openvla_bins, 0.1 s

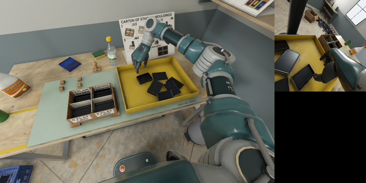R 23 -136 632, -1 56 83, -64 63 -44, 34, tips 15 13 124, 15 80 125, 6 44 74, -10 40 66, -22 39 60. Base. Camera 578, 0 -56 -83

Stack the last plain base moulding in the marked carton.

131 132 137 128 127 128 91 128 128 128 128 128 128 128 128 128 128 128 128 128 128 128 128 128 128
